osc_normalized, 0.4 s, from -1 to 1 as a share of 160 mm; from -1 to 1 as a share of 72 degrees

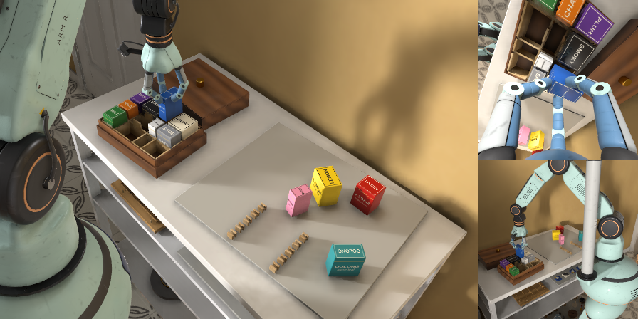R 432 268 147, 3 0 -100, 99 11 3, 26, tips 0 -20 145, 19 10 146, -19 11 146. Base. Camera -69 -485 824, 51 49 -71, 73 -68 5

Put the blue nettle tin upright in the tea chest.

[-0.003, -0.001, -0.125, 0.001, -0.008, 0.000, 0.84, 0.000, 0.000, 0.000, 0.000, 0.000, 0.000, 0.000, 0.000, 0.000, 0.000, 0.000, 0.000]
